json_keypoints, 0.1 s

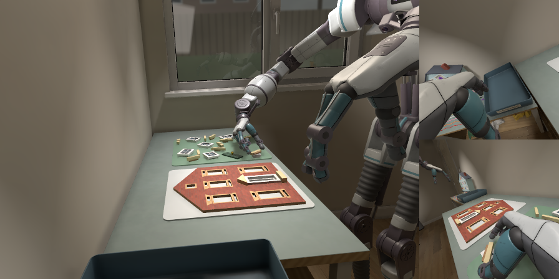R 444 -304 44, -27 65 -71, 91 41 2, 46, tips 22 13 154, 22 103 155, 9 54 93. L 672 483 282, 0 0 -100, -100 0 0, 119, tips 21 13 152, 30 -130 154, 6 -130 154. Base. Camera 977 780 418, -28 -92 -26, -95 30 -5
{"right": {"points": [476.9, -382.0, 128.6, 414.1, -317.2, 42.9, 474.1, -290.4, 44.4], "thumb": [21.7, 12.7, 153.5], "index": [21.6, 103.5, 154.8], "middle": [8.7, 54.2, 92.7]}, "left": {"points": [672.4, 483.2, 401.6, 602.9, 483.1, 281.6, 741.9, 483.3, 281.6], "thumb": [21.4, 13.5, 151.9], "index": [30.0, -129.6, 153.6], "middle": [5.8, -130.1, 154.5]}, "base": [0.0, 0.0, 0.000]}

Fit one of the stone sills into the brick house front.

{"right": {"points": [477.1, -381.8, 118.7, 414.0, -317.3, 33.0, 474.1, -290.4, 34.3], "thumb": [21.6, 12.4, 153.5], "index": [21.8, 103.7, 154.7], "middle": [8.7, 54.2, 93.1]}, "left": {"points": [672.5, 483.3, 401.9, 603.1, 483.3, 281.8, 742.1, 483.4, 281.9]}, "base": [0.1, -0.1, 0.000]}
